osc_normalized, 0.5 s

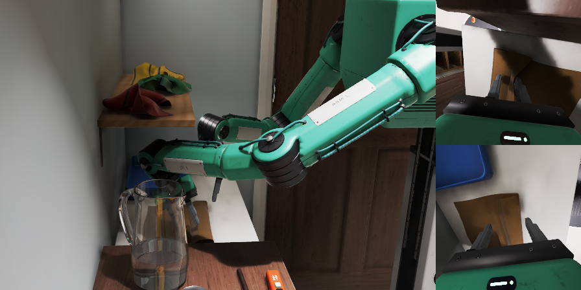R 547 -124 60, 17 0 -98, -98 0 -17, 75. L 585 9 37, -41 0 -91, 91 1 -41, 30. Base. Camera 639 1175 618, -10 -95 -30, -99 10 2

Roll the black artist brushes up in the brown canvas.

[0.010, -0.002, -0.009, 0.000, 0.000, 0.000, -0.36, -0.027, -0.001, 0.066, 0.005, -0.200, -0.001, 0.10, 0.000, 0.000, 0.000]
